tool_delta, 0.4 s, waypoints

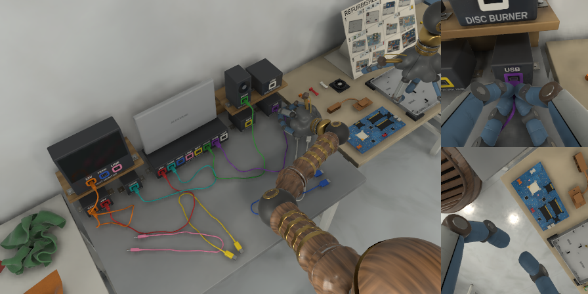R 535 886 852, 0 100 0, 72 0 70, 26, tips 0 -22 163, 146 0 157, 0 23 162, -145 0 159. L 195 1141 1024, -54 42 73, 46 -58 67, 6, tips 0 12 179, 13 0 179, 1 -13 179, -13 0 179. Base. Camera 1184, -4 80 60, 100 5 0

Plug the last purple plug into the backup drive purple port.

R500501500500500500499t500500500i501500500m500500500r499500498 L503503510500500500494t500500500i499500500m494510495r511494495 B500500500
